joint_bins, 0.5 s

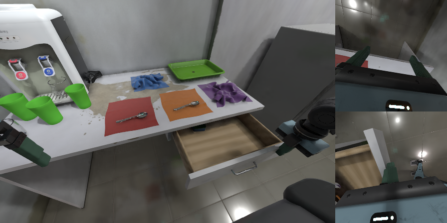R joints 111 104 -87 122 86 -77 -72, 335 -515 81, -1 0 -100, -100 0 1, 0. L joints 143 56 -81 123 110 -103 70, 420 242 282, 0 0 -100, 0 100 0, 110. Torso joints 239. Base. Head -17 43. Camera 243 -24 515, 70 -22 -68, -29 -96 0

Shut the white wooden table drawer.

127 99 138 101 130 120 130 1 128 128 128 128 128 128 128 255 128 128 128 128 128 128
